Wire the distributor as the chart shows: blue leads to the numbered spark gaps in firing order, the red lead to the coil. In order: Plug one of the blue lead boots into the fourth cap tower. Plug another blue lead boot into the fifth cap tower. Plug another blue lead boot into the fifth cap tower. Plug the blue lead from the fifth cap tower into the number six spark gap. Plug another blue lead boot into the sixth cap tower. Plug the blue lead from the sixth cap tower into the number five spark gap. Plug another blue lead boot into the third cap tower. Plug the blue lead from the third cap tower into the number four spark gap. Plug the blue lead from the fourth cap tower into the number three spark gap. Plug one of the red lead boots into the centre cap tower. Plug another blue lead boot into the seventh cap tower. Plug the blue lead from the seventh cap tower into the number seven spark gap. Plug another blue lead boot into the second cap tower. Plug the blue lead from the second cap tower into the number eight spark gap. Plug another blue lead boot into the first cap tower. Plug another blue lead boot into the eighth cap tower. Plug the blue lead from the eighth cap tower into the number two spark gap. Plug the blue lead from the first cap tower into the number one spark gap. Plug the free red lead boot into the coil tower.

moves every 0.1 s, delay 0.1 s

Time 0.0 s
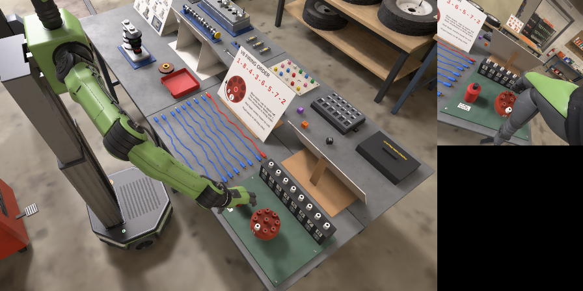C554 R516757370500600500591500542096t515488623i521606624m504606625r487607622e440665373

hold
Rm500498500
Ri498500500m500481499r500489501
Ri496500500m500456485r500458494
Ri495500500m502445462r502437467
Rm502459456r503450448
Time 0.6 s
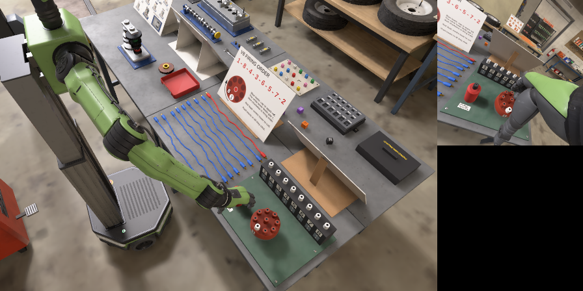C554 R516757370500600500591500542086t515488623i518605624m504572617r487576620e440665373

Ri498500500m502483469r502478458
Rr501496480
Rm500499494r500499493
Rm500500496r500500495
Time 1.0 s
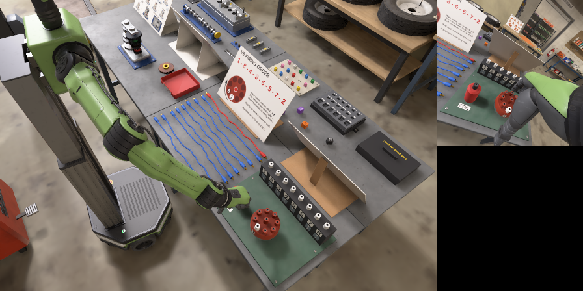C554 R516757370500600500591500542072t515488623i515605624m506544577r490539570e440665373

R504499493497502496500r500501496
R510498481493505489500
R516496469489508483500
R518494460484512479500
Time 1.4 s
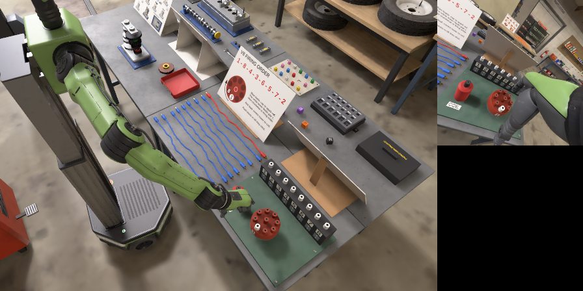C554 R520756362513599491593491537072t515488623i515606624m506544575r490540566e436667370

R518491456481516479500
R516487455479519480500t500501500i500499500
R512482456478522483500t500509502i500491502
R507479457478524486500t500512501i500488501
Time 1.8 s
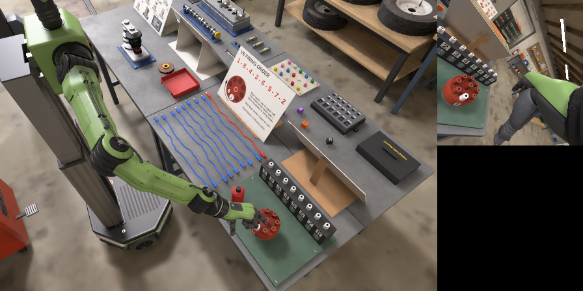C554 R528750342532585458595473517068t515490624i515602625m506544575r490540566e428676366

R501475459479526490500t500515501i500485501
R496471461481529493500t500511500i500488500
R492467464484531497500t500511500i500488500
R487464468488532501500t500512500i500488500
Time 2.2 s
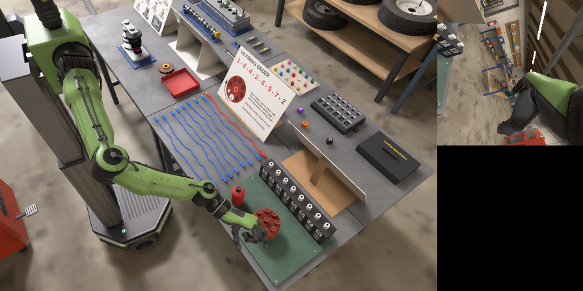C554 R526739325516566427592464488043t515507625i515585625m506544575r490540566e426689367

R481458471492533503500t500511500i500488500
R472454473495533505500t500510500i500488500
R465451475500533507500t500509500i500495500
R459449478504533508500t500504500
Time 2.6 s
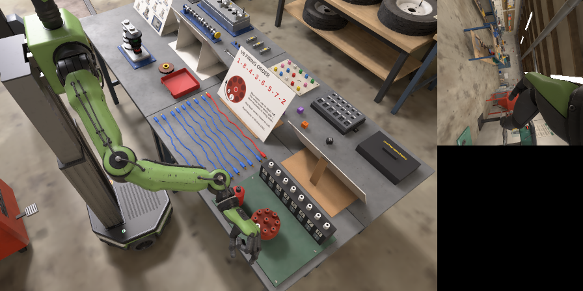C554 R517723314482561423582467454024t515518625i516572626m506544574r490540566e431692371

R455448481509531508500t501509498i501488497m500500499r500500499
R452449484513528508500t500503500i500497500m501500500r500500499
R449450487517524506500t501512498i501489498m500500499
R446451489520521504500t502525492i503479492m500500497r500500497
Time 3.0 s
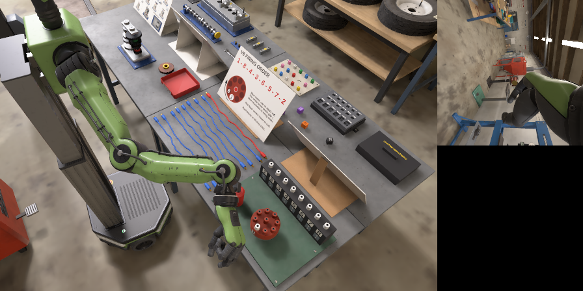C554 R495701308444568453555488418012t516527624i516565625m507544574r490540565e439682374

R446454491521517501500t499498501i499504501m499500500r500500501
R447458493521513498500t499489502
R453465495519509497500m500500502
R461472497515506496500
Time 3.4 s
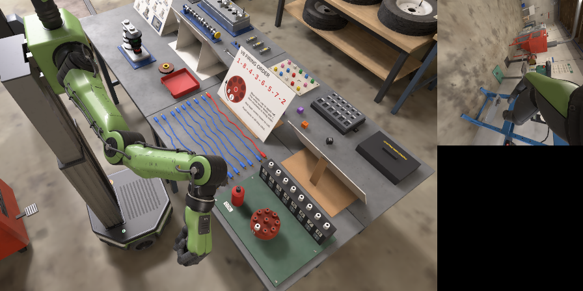C554 R476685306439578484539512409012t515528624i516566625m506544574r490540566e438672372

R475483498509503497500
hold
R499499501501500500500
R501500501
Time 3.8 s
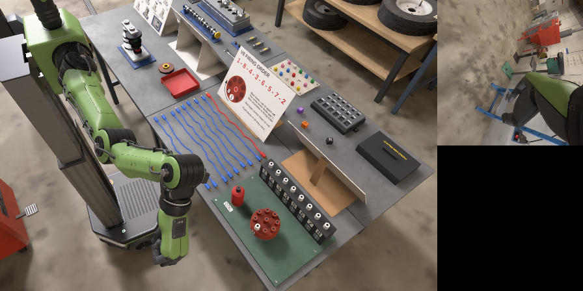C554 R467680305441581495537521409017t515524624i515568626m506544574r490540566e434666369

hold
B500500502
B498500507
B496500515
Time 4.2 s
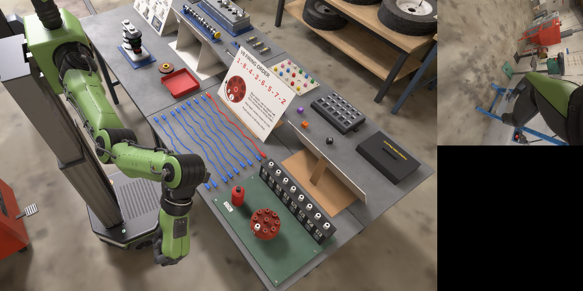C554 R468680306441581495537521410017t515524624i515568626m506544574r490540566e434666369

B494500523
R501500502 B493500530
B491500537
B489500543
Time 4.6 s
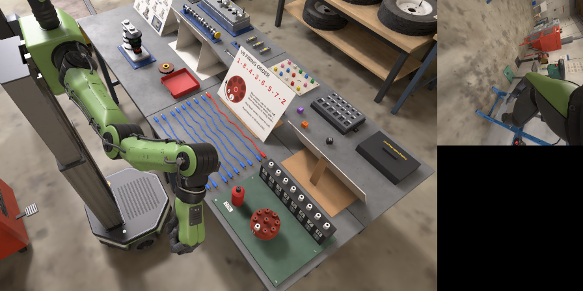C554 R477680313442581491543521412017t515524624i515569626m506544574r490540566e438666373

R500499501 B487499550
B486499557
B484499562
R501500501 B483499566
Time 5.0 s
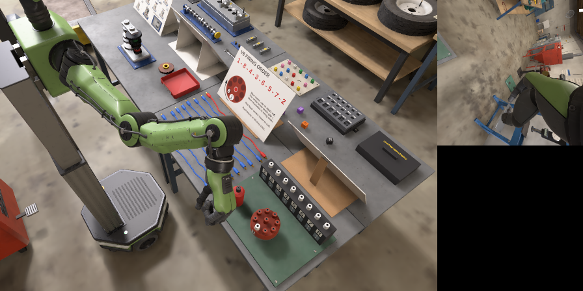C554 R495680331444581482556521420017t515524624i515569626m506544574r490540566e447666383

B482499571
R500500501 B481499575
B480499579
B479498583
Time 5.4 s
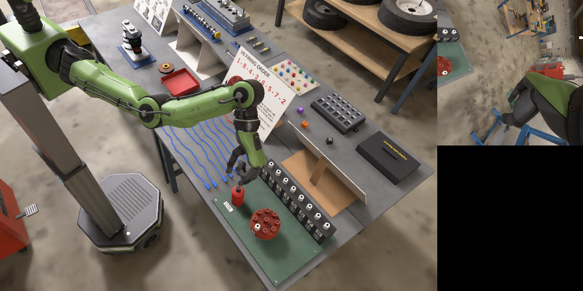C554 R515680359449581471571521433017t515524624i515569626m506544574r490540566e457666400

B478498586
B478498586
B478498586
B478498588
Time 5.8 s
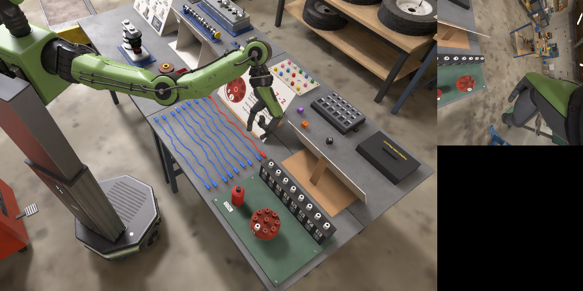C554 R532680402459581458587521456017t515524624i515569626m506544574r490540566e465666428

B477498588
B478498586
B478498585
B479498583
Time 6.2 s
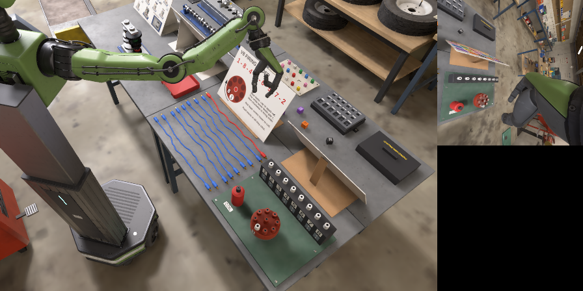C554 R536680439469581450595521476017t515524624i515569626m506544574r490540566e465666446

B479498580
B481498576
B482498572
B483499567
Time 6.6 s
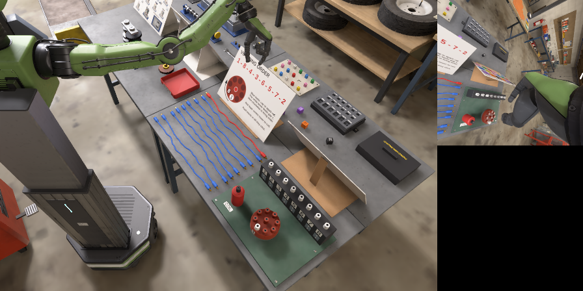C554 R532680477482581444598521499017t515524624i515569626m506544574r490540566e461666468

B483499563
R500499499 B485499558
B487499553
R500499499 B489499546
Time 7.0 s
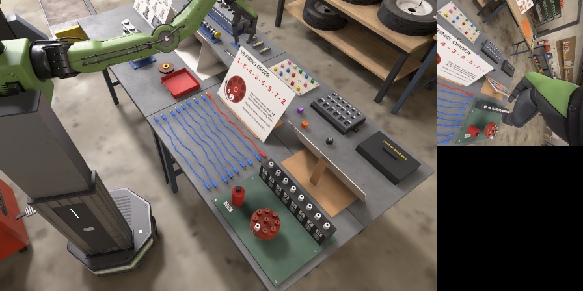C554 R521680507493581442596521518017t515524624i515569626m506544574r490540566e452666487

R500500500 B490499539
B492499532
R501500499 B494499525
B496499518
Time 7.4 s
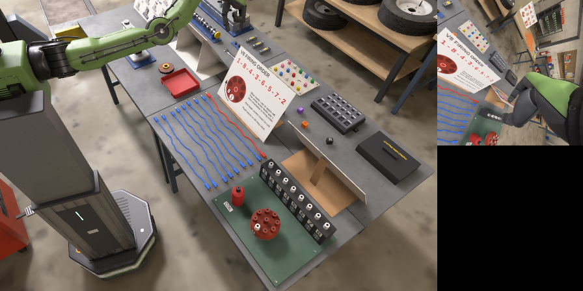C554 R515680520498581441594521526017t515524624i515569626m506544574r490540566e448666494

R501500499 B497499511
R500500499 B497499502
B489499492
B475500479
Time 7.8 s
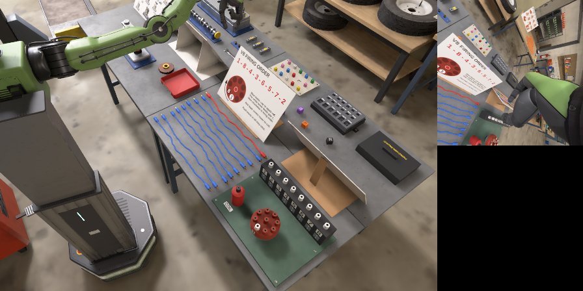C554 R513680523500581441593521529017t515524624i515569626m506544574r490540566e447666496

R502499495 B460501464
B449502452
B442503447
R501499494 B438503445
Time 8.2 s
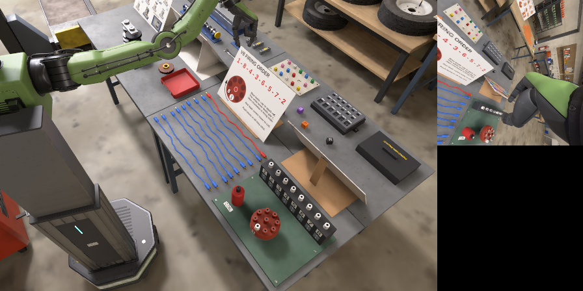C554 R527680490494581441596521520017t515524624i515569626m506544574r490540566e456666474

B439503447
B444503451
B454503459
R498499502 B466502470
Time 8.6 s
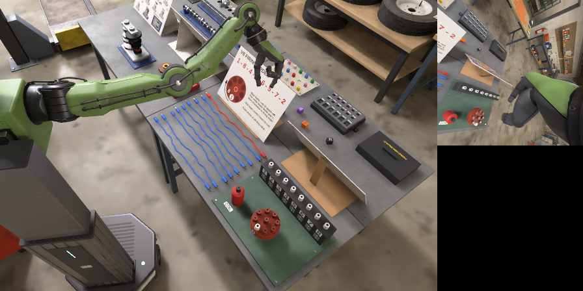C554 R541680437486581443598521506017t515524624i515569626m506544574r490540566e469666432

B481501484
R497500509
hold
R498500508
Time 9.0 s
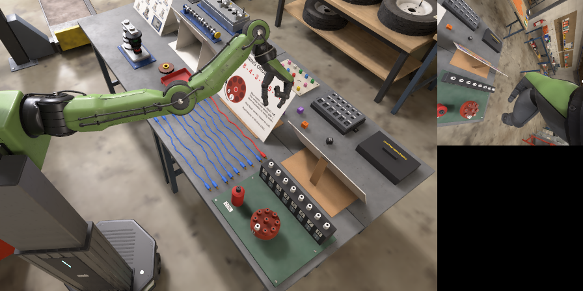C554 R543680422483581444598521502017t515524624i515569626m506544574r490540566e472666415

hold
hold
hold
hold
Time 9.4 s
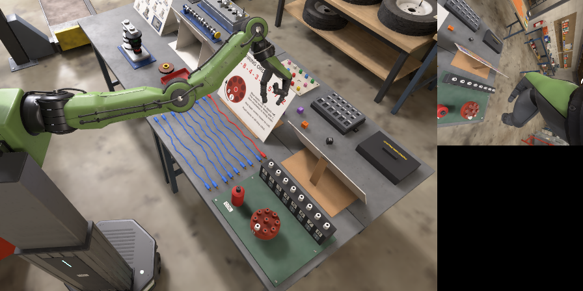C554 R543680423484581444598521502017t515524624i515569626m506544574r490540566e472666416

hold
hold
R500502500
R500505498e500506500
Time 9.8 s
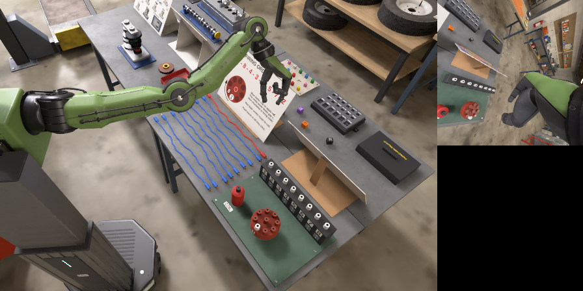C554 R543680424484581443598521502017t515524624i515569626m506544574r490540566e472666416

R499510498e500511500
R499515500e500516499
R499518501e500519500
R500522501e500521500
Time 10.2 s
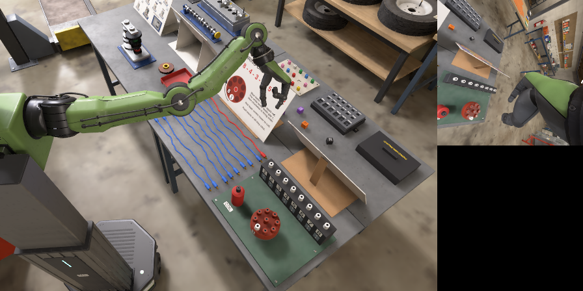C554 R543685424484581443598521502017t515524624i515569626m506544574r490540566e472670416

R499526500e500523501
R499528499e500524501
R499526499e500524501
R499525500e500523500
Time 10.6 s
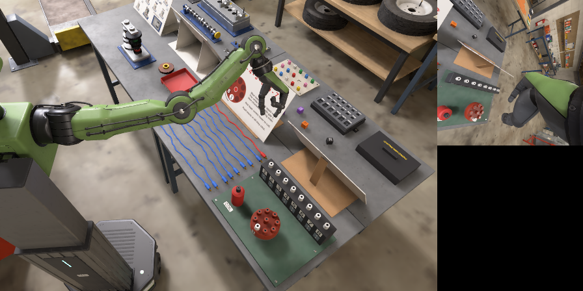C554 R543696424483581443598522501017t515524624i515569626m506544574r490540566e472680416

R499523500e500523500
R498524499e500523500
R498524499e500523500
R499524499e500523500
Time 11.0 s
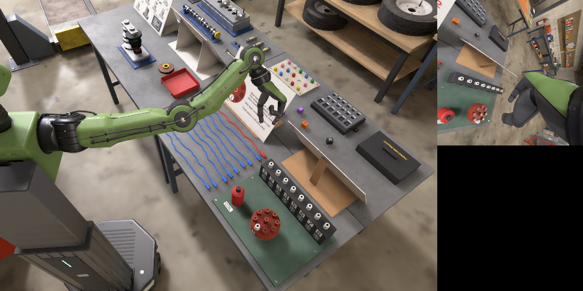C554 R543707424483581443598522501017t515524624i515569626m506544574r490540566e472692416

R499524500e500523500
R499524500e500523500
R498524500e500523500
R499524499e500523500
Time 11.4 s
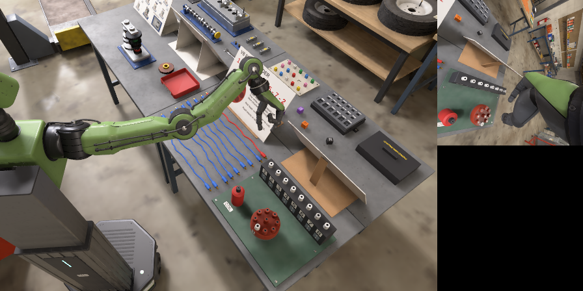C554 R543716424483581443598522502017t515524624i515569626m506544574r490540566e472700416

R499524499e500523500
R499523499e500523500
R498523500e500523500
R498524500e500523500
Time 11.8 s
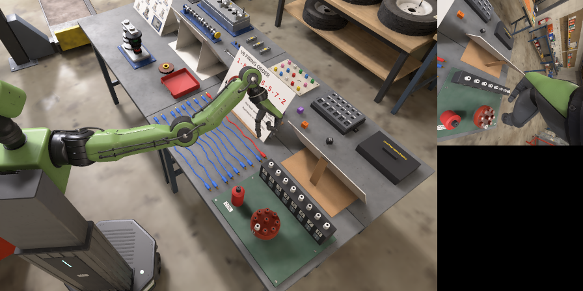C554 R543726424483581443598522502017t515524624i515569626m506544574r490540566e472710416

R499524500e500523500
R499524499e500523500
R499524499e500523500
R499524499e500523500
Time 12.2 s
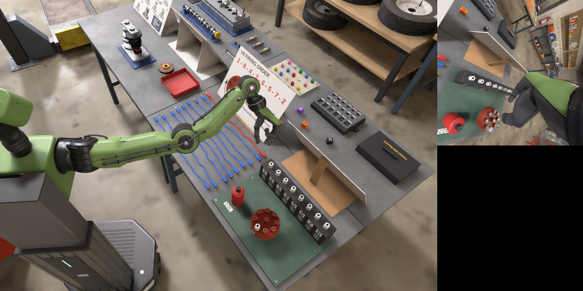C554 R543736424483581443598522501017t515524624i515569626m506544574r490540566e472720416

R499524500e500523500
R499523500e500523500
R499523500e500523500
R498521499e500523499
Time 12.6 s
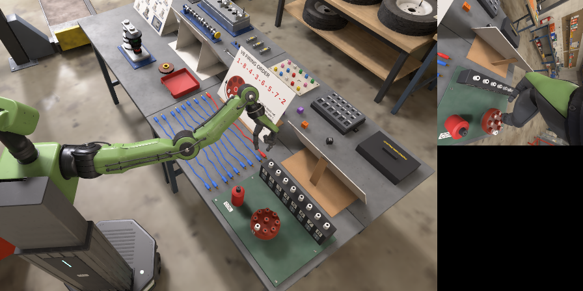C554 R543746424483581443598522502017t515524624i515569626m506544574r490540566e472730416

R498518499e500522499
R499513500e500516499
R500508500e500509500
R500503500e500503500
